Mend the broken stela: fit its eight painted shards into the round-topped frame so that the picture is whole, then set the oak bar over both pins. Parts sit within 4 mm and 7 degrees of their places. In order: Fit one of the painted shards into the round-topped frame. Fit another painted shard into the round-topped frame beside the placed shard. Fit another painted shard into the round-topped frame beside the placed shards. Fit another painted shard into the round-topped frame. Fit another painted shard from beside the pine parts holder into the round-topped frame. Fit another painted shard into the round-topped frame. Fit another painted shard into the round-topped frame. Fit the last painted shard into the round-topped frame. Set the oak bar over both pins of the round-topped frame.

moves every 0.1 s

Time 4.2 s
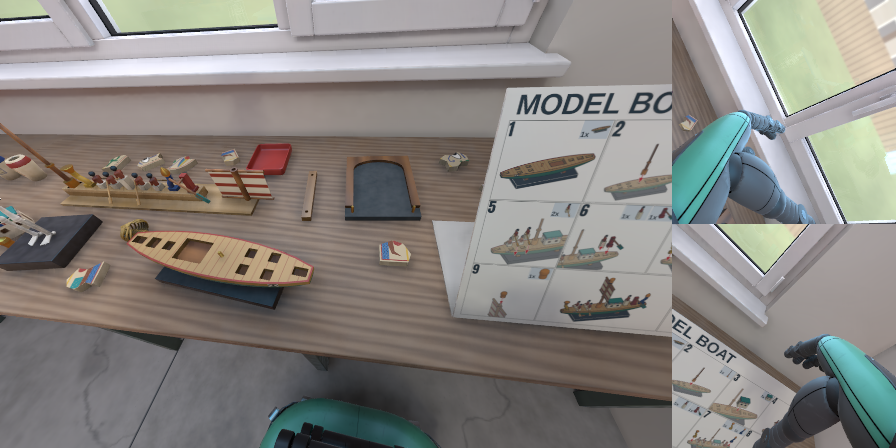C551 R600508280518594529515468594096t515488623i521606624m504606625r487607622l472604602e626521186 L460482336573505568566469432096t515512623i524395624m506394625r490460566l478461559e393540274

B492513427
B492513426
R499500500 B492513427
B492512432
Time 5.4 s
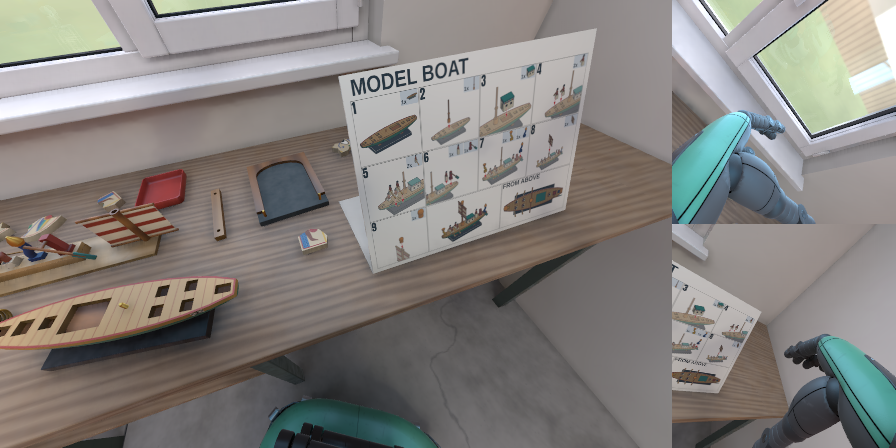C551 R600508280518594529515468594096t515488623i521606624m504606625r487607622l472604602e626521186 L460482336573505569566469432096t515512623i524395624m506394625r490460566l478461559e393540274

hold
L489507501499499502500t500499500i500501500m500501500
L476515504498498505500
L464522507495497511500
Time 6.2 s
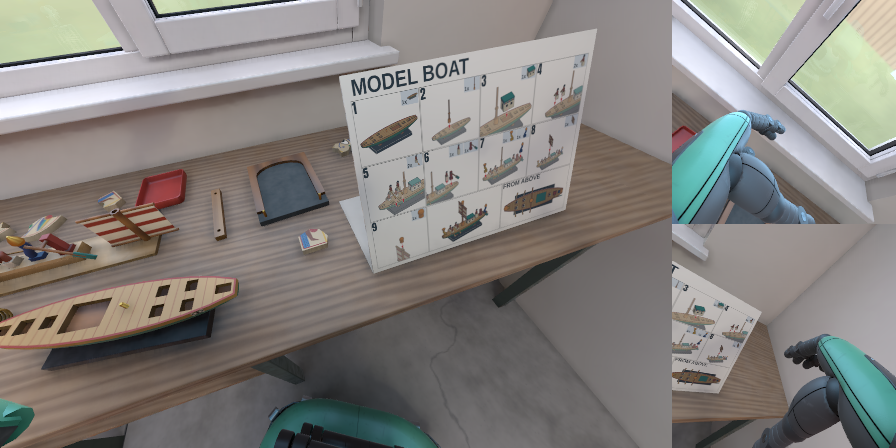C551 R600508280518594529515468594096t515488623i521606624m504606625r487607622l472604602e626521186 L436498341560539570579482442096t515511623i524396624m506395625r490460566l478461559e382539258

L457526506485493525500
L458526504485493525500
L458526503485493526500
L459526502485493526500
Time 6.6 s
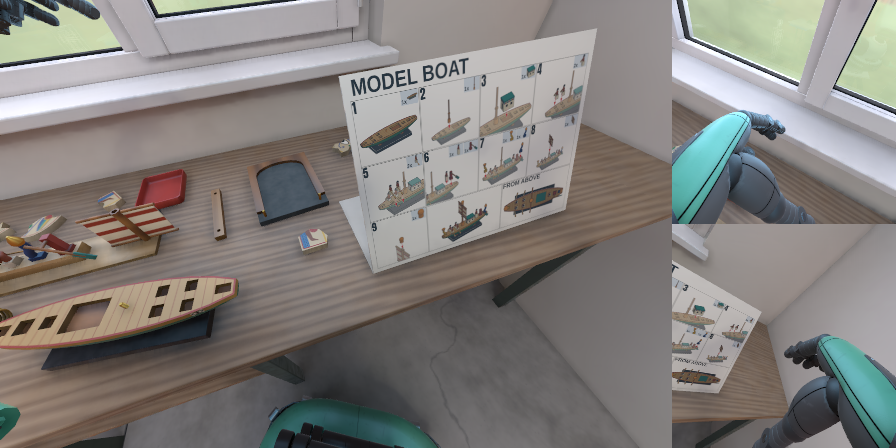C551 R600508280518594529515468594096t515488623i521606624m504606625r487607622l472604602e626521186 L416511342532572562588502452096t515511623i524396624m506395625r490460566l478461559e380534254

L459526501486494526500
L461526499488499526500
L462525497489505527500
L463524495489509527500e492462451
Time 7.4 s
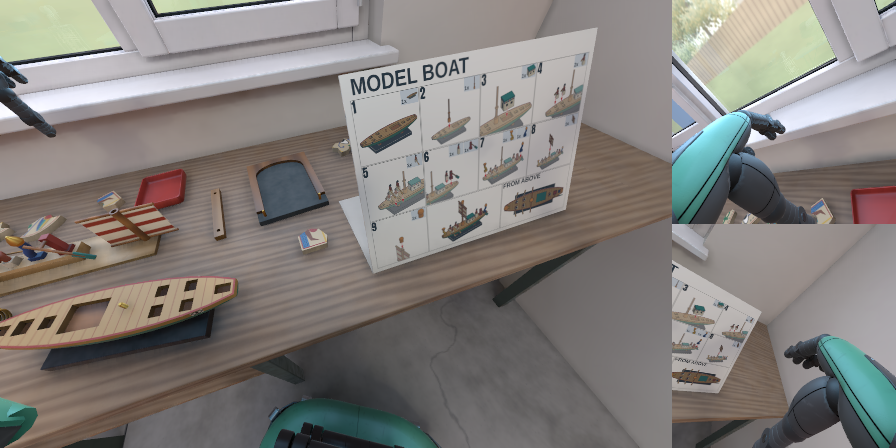C551 R600508280518594529515468594096t515488623i521606624m504606625r487607622l472604602e626522186 L378535338478591536559542431096t515511623i524396624m506395625r490460566l478461559e377513222

L455532490494517511500
L456532489494517510500
L457532489494517509500
L461530491492516505500
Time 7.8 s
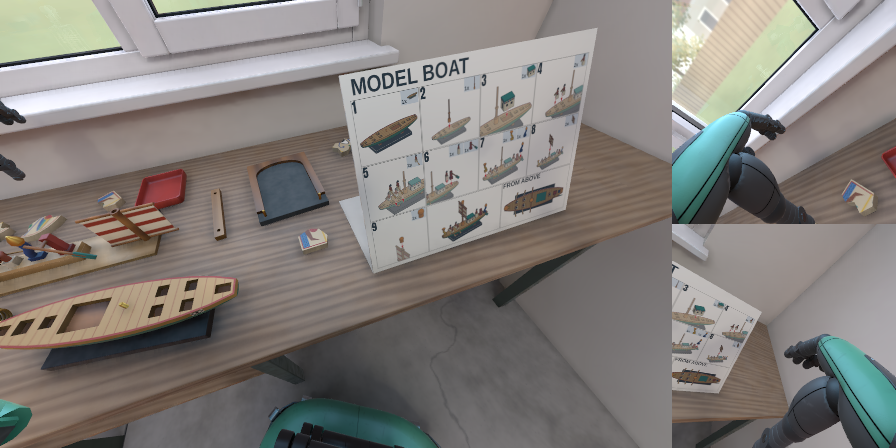C551 R600508280518594529515468594096t515488623i521606624m504606625r487607622l472604602e626522186 L359549333472590533533541415096t515511623i524396624m506395625r490460566l478461559e380508211

L465527492490515502500
L467523493488513499500e498499510
L469520494488511496500e490521512
L473520495487512493500
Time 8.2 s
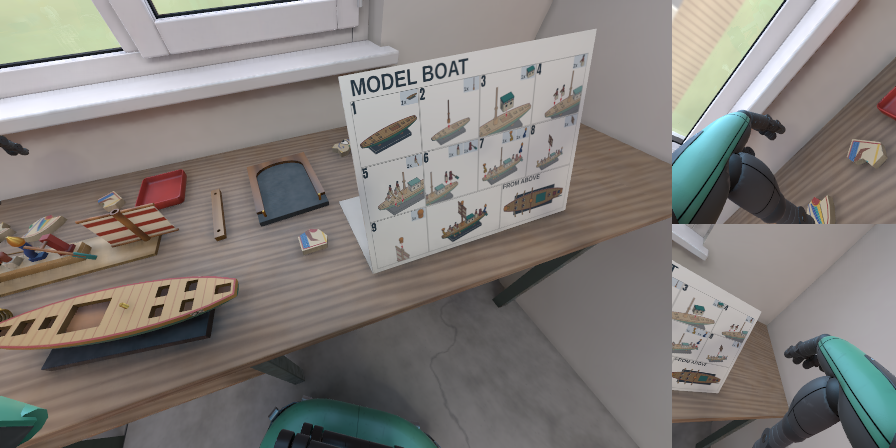C551 R600508280518594529515468594096t515488623i521606624m504606625r487607622l472604602e626522186 L344560329479595523517526405096t515511623i524396624m506395625r490460566l478461559e379509215

L474522495486513492500
L473524496486514491500
L475527496488512491500
L478528496491509492500
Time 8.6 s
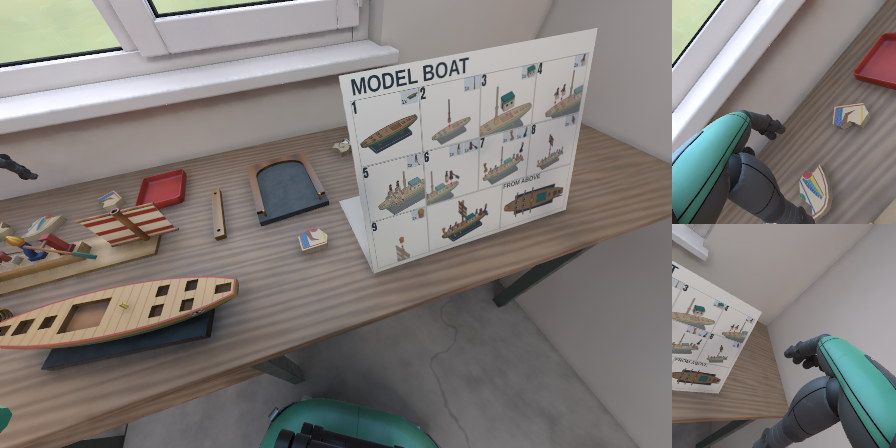C551 R600508280518594529515468594096t515488623i521606624m504606625r487607622l472604602e626522186 L334570327495600506500506400096t515511623i524396624m506395625r490460566l478461559e375522228

L483524496494505495500
L491519497
L496513498
hold
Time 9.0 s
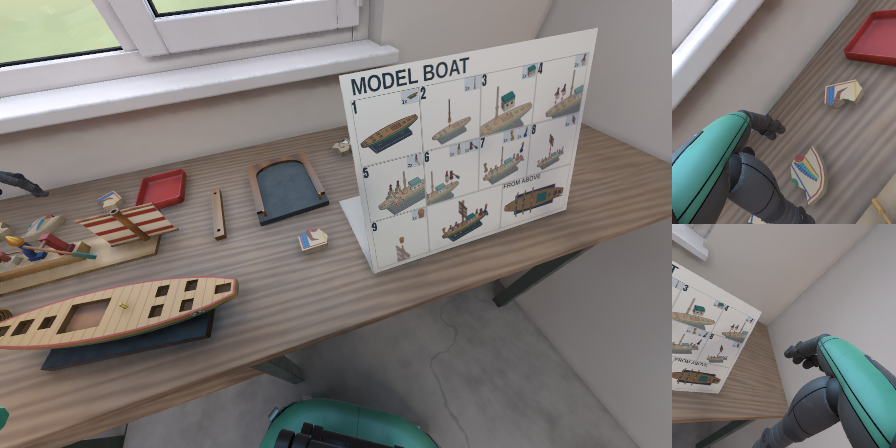C551 R600508280518594529515468594096t515488623i521606624m504606625r487607622l472604602e626521186 L329579325501600500496501400096t515511623i524396624m506395625r490460566l478461559e375527234

hold
hold
hold
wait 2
L500500500499500500500
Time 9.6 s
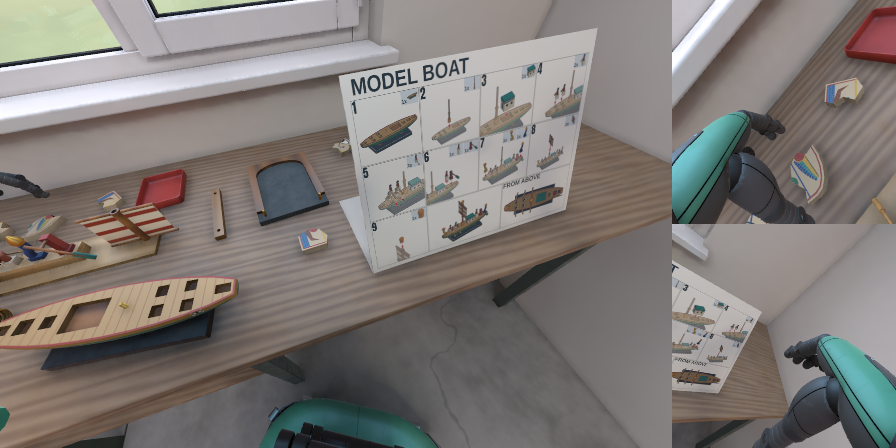C551 R600508280518594529515468594096t515488623i521606624m504606625r487607622l472604602e626522186 L329579325500600500496500400096t515511623i524396624m506395625r490460566l478461559e375527235

hold
hold
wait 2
L500501499
L500503499
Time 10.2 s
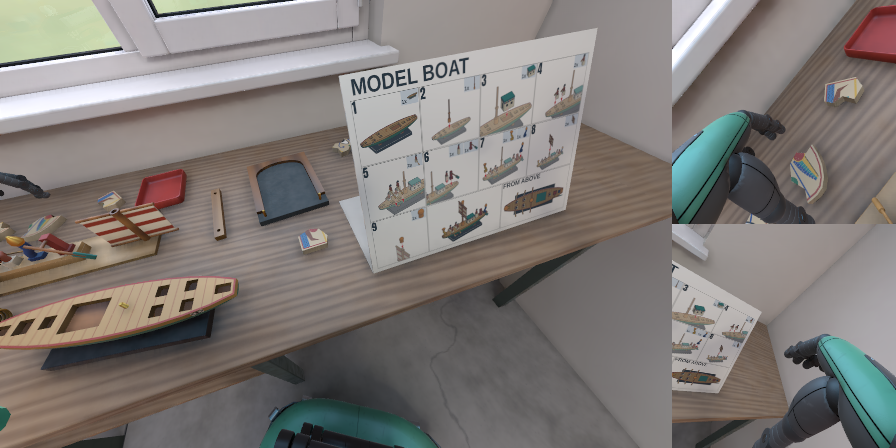C551 R600508280518594529515468594096t515488623i521606624m504606625r487607622l472604602e626522186 L329580325500600500496500400096t515511623i524396624m506395625r490460566l478461559e375527235

L501504499
L501504500
L500504500
L500504499
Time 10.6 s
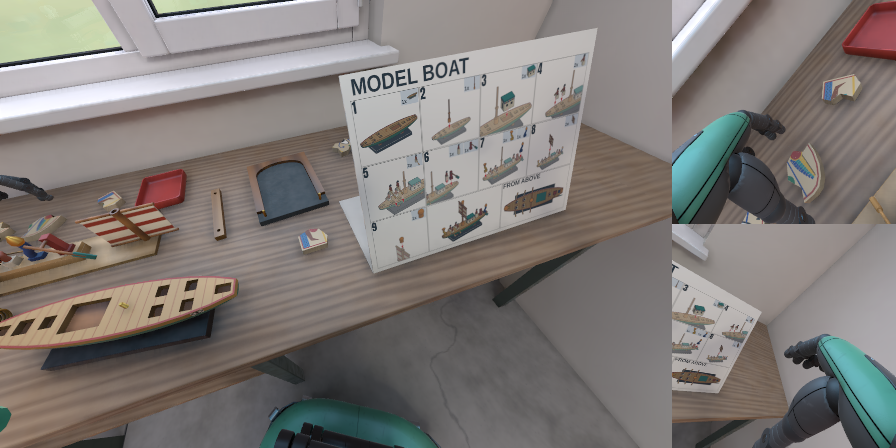C551 R600508280518594529515468594096t515488623i521606624m504606625r487607622l472604602e626522186 L329582325500600500496500400096t515511623i524396624m506395625r490460566l478461559e375527235

L501504499
L501504499
L500505499
L500505499
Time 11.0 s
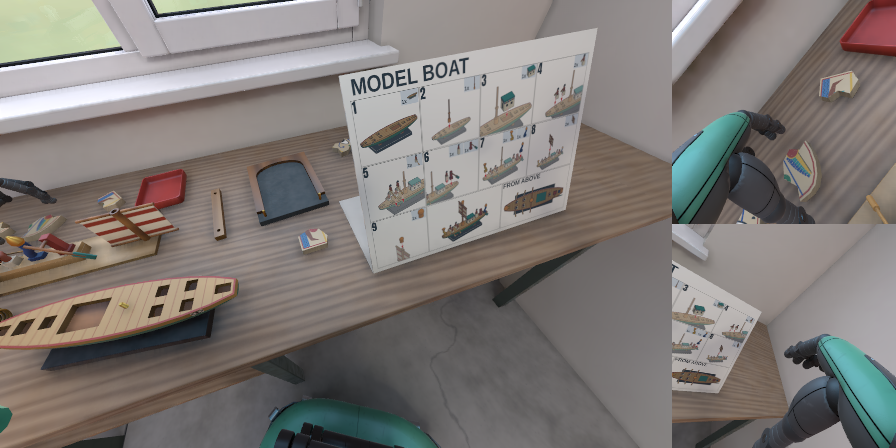C551 R600508280518594529515468594096t515488623i521606624m504606625r487607622l472604602e626522186 L329584325500600500496500400096t515511623i524396624m506395625r490460566l478461559e375527234

L501504500
L500504500
L500505500
L500506500
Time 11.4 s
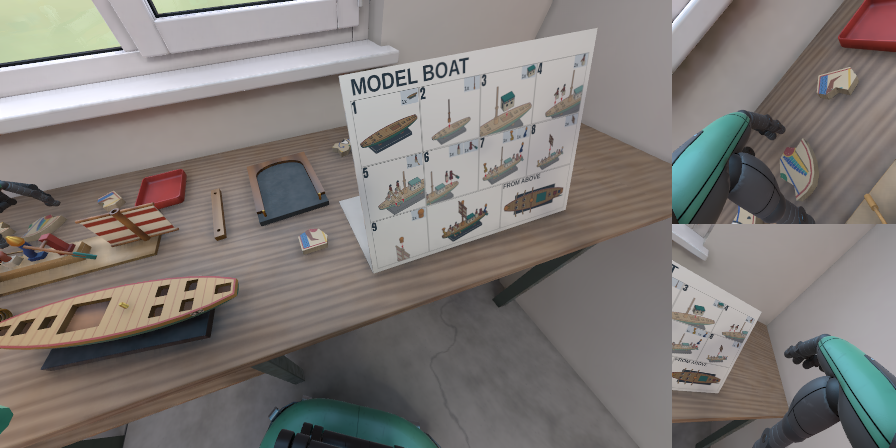C551 R600508280518594529515468594096t515488623i521606624m504606625r487607622l472604602e626522186 L329585325500600500496500400096t515511623i524396624m506395625r490460566l478461559e375527234

L500505500
L500505500
L500505500
L500505500
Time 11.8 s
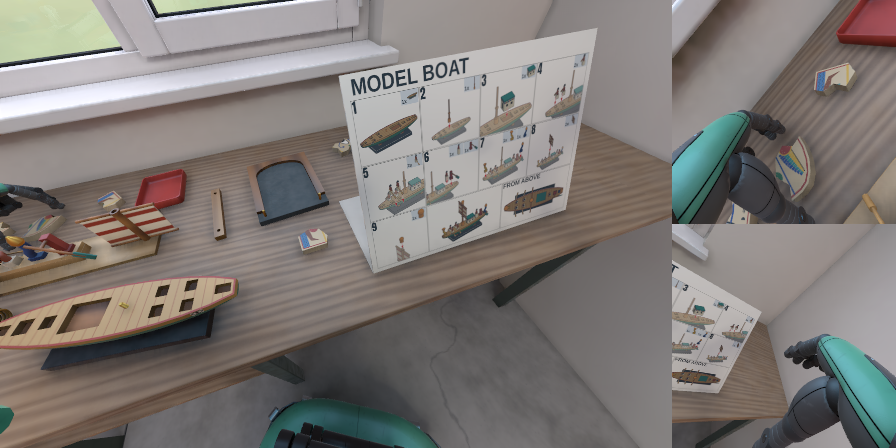C551 R600508280518594529515468594096t515488623i521606624m504606625r487607622l472604602e626522186 L330588325500600500496500400096t515511623i524396624m506395625r490460566l478461559e375528235

L500504499
L500504499
L500503500
L500503500
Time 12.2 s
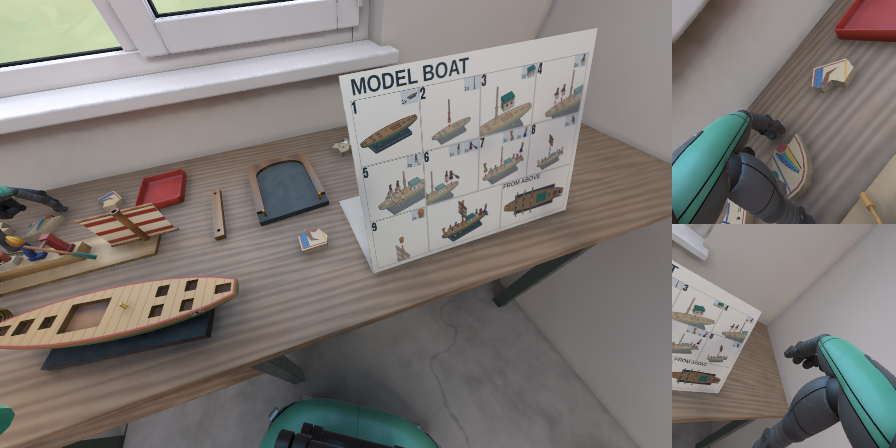C551 R600508280518594529515468594096t515488623i521606624m504606625r487607622l472604602e626522186 L330590325500600500496500400096t515511623i524396624m506395625r490460566l478461559e375528235

L500503500
L500503500
L500500500
hold
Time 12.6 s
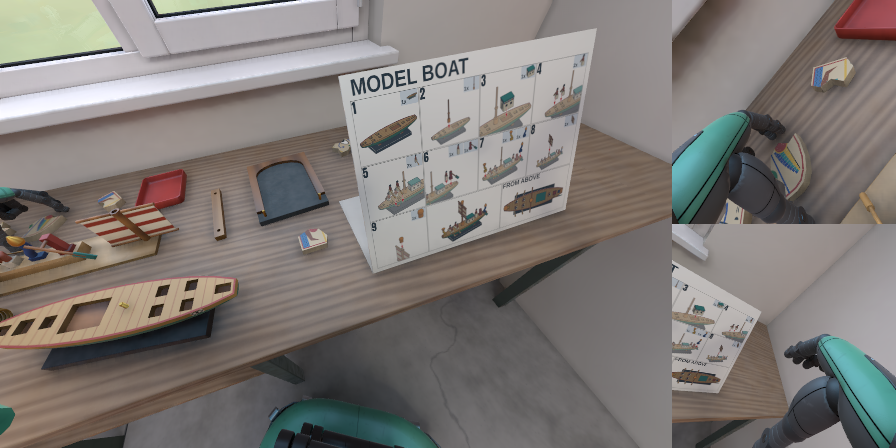C551 R600508280518594529515468594096t515488623i521606624m504606625r487607622l472604602e626522186 L329591325500600500496500400096t515511623i524396624m506395625r490460566l478461559e375528235

Lm501500500
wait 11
Lm499500500
hold
hold
L500497500t500491501i500508501m500505500
L500495500t500485501i500514501m500511500
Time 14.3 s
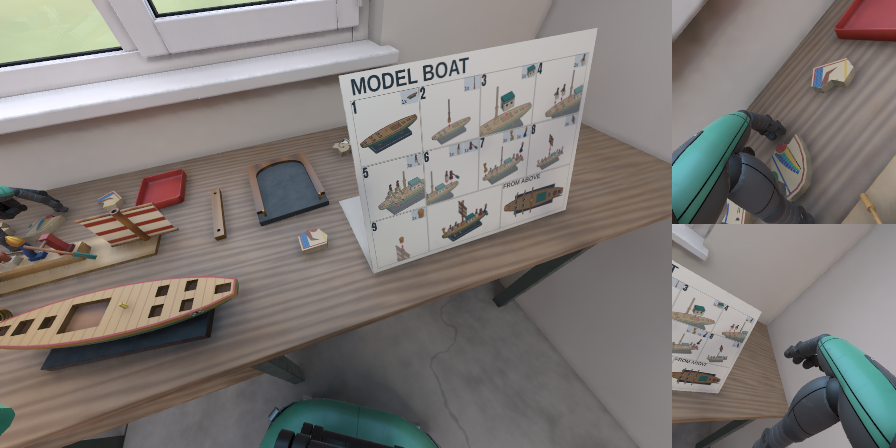C551 R600508280518594529515468594096t515488623i521606624m504606625r487607622l472604602e626522186 L330590325500600500496500400093t515507624i524400625m506397625r490460566l478461559e375528235

Lt500484501i500514501m501512500
L500498500t500487500i500512500m500512500
Lt500486500i500512500m500512500
Lt500486500i500511500m500512500
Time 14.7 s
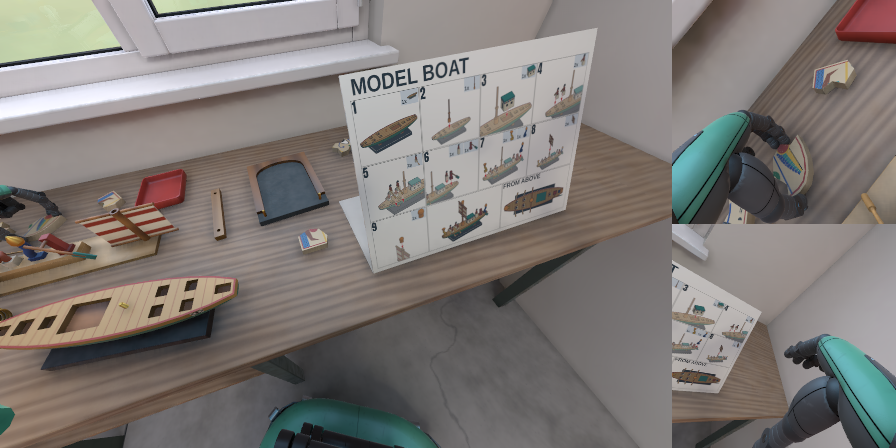C551 R600508280518594529515468594096t515488623i521606624m504606625r487607622l472604602e626522186 L330589325500600500496500400061t515490624i524416626m506413625r490460566l478461559e375528235

Lt500498500i500511500m500512500
Lt500499500i500501500m500501500
Lt501493500i499501500r500500499
Lt501486499i499501499m500499499r500500497l501500497
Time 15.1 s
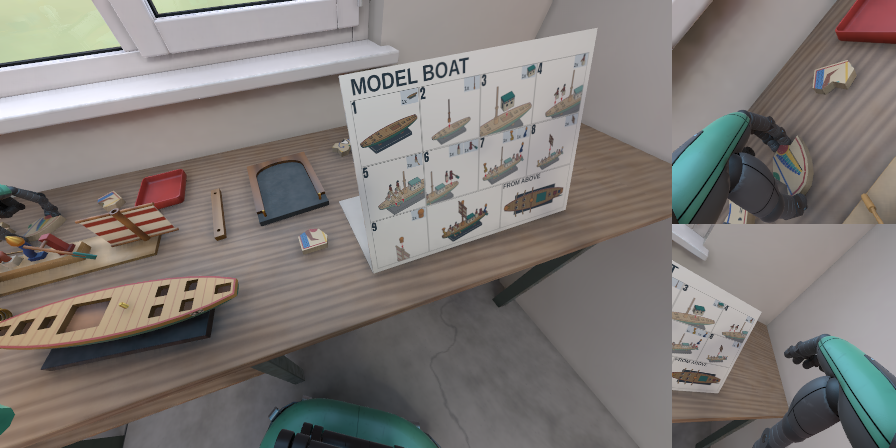C551 R600508280518594529515468594096t515488623i521606624m504606625r487607622l472604602e626522186 L330589325500600500496500400059t515490624i524417626m506415625r490460566l478461559e375528235

Lt501485499i499504500m500502500
Lt501488499i499506499m500505499r500500497l501499497
Li499509499m500507499r500500497l501499497
hold
Li499508500r500500497l500500498
Lt500488499m500505500r500499497l500500498
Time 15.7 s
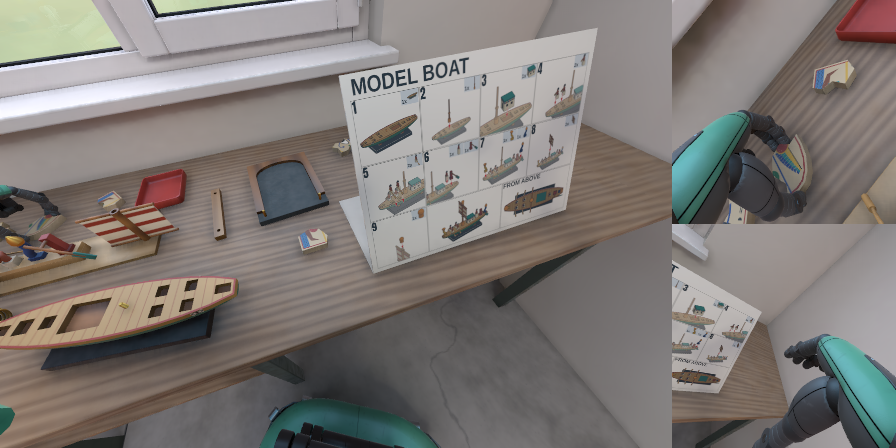C551 R600508280518594529515468594096t515488623i521606624m504606625r487607622l472604602e626522186 L330589325500600500496500400057t515488624i524417625m506416625r490460561l479460555e375528235

hold
Lr500499497l500499498e499505499
hold
L500499500e499508498
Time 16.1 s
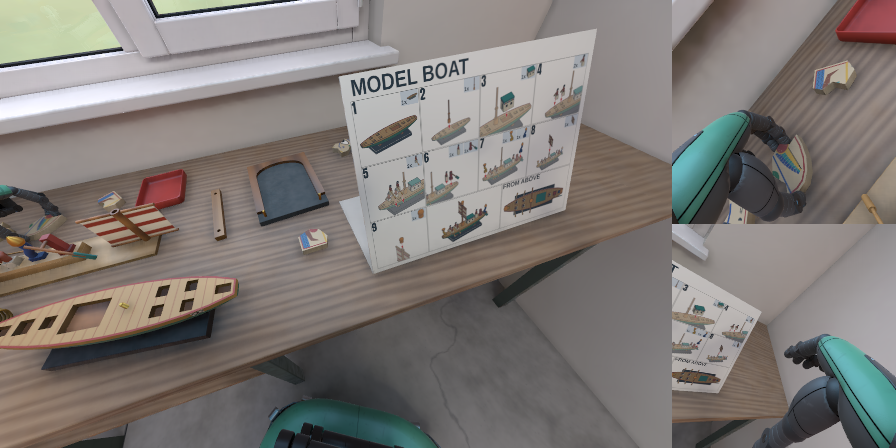C551 R600508280518594529515468594096t515488623i521606624m504606625r487607622l472604602e626522186 L330589325500600500496500400057t515488624i524417625m506416625r490459558l478459552e375529235

Lr500499499l500499499e499509498
hold
Le499506498
Lt501488499r500499499
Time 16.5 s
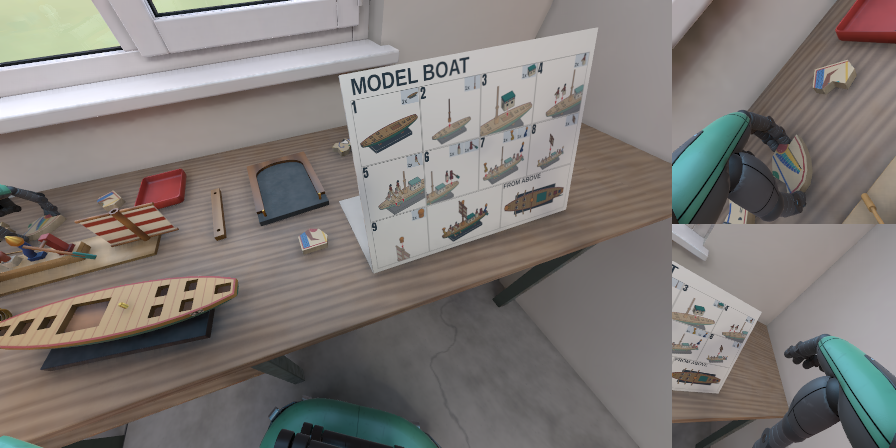C551 R600508280518594529515468594096t515488623i521606624m504606625r487607622l472604602e626522186 L330589325500600500496500400057t515488624i524417625m506416625r490458557l478459551e375532234

L500499500e499508498
Re499498498 Le500509499
hold
Re499497496 Le500507499
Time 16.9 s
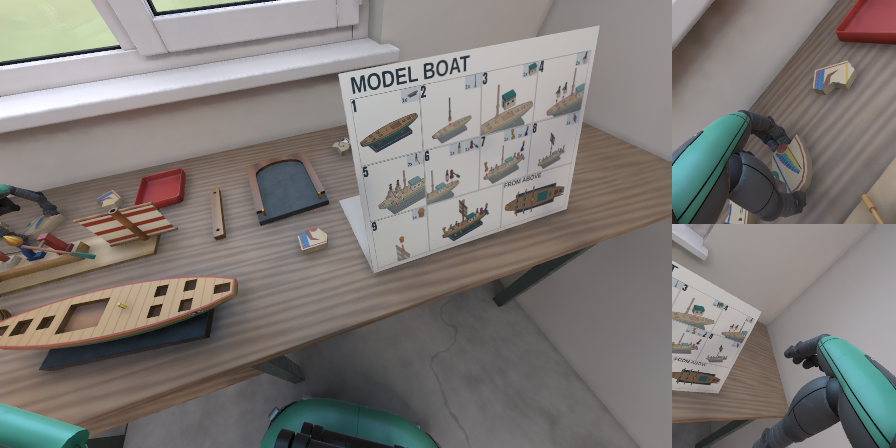C551 R600508279518594529515468594096t515488623i521606624m504606625r487607622l472604602e626521186 L330589324500600500496500400057t515488624i524417625m506416625r490458556l478458551e375535233

L499499499
Le500509499
Re500499500 Le501511500
hold
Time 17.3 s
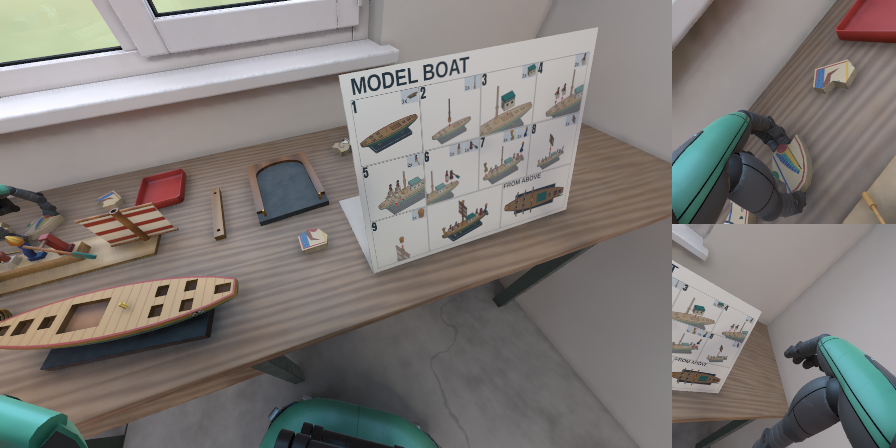C551 R600508280518594529515468594096t515488623i521606624m504606625r487607622l472604602e626521186 L329589324500600499496499400057t515488624i524417625m506416625r490457556l478458551e375539234

Le502512501
L500499499500499501500e501513500
Le501512500
L500499500500500500500
